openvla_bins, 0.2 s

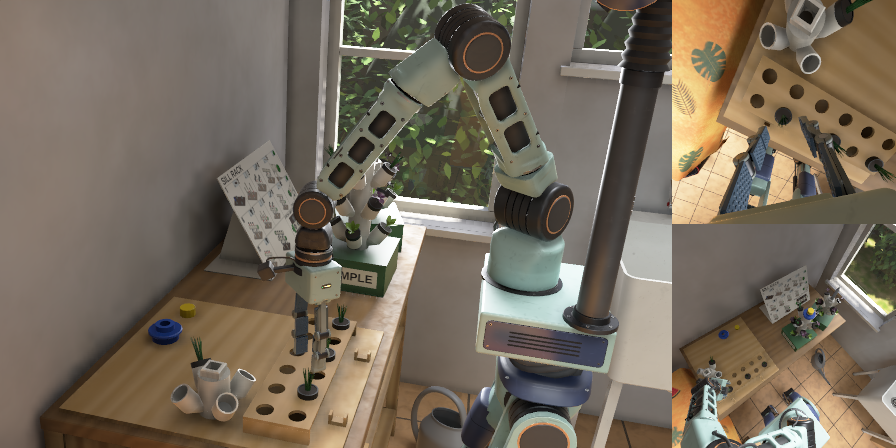R -47 228 1215, -5 93 37, -51 -34 79, 54. Base. Camera 790, 5 -93 -36

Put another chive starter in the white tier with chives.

128 142 133 128 128 128 100 128 128 128
